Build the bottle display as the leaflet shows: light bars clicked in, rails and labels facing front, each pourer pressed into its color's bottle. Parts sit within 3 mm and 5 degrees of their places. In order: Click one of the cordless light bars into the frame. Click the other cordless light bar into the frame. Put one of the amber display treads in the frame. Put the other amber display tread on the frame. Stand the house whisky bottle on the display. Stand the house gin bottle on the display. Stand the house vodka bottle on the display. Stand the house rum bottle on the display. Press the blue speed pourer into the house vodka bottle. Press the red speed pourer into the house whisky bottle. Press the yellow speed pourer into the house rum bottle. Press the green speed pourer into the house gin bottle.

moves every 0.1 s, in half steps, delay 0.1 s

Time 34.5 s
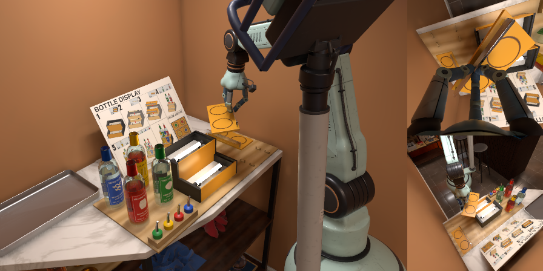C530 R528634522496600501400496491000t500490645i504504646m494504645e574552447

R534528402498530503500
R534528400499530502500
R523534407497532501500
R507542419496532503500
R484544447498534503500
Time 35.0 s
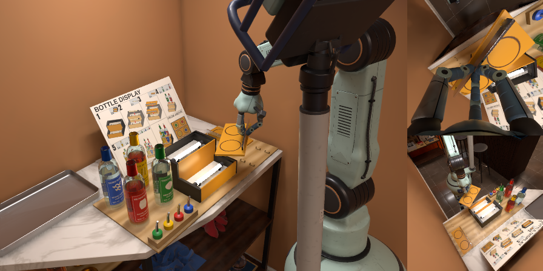C530 R537642495495600502402494521000t500490645i504504646m495504645e586547427

R464542478499536502500
R441544506499534502500
R423548528498532503500
R423556535500528504500
R434566532501524503500
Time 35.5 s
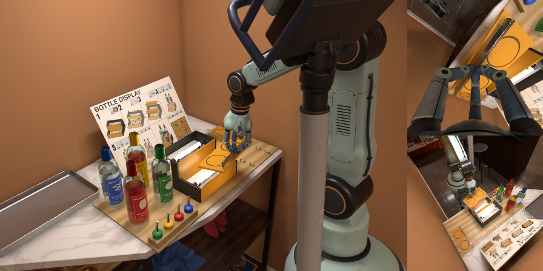C530 R525655490495600503414494551000t500490644i504504646m495504645e581548433

R455564518501518503500
R478558511501510503500
R495536504501504503500
R499514502
hold
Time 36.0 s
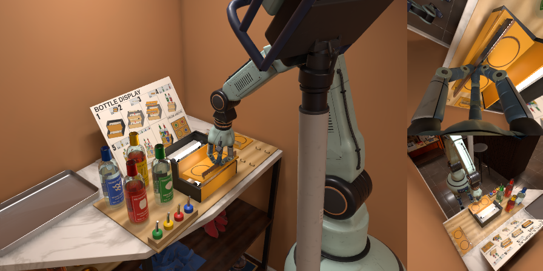C530 R515671495495600504422493562000t500490644i504504646m494504645e568552445

R500498500502500501500
hold
hold
R497502501503498502500
R490510501509494505500
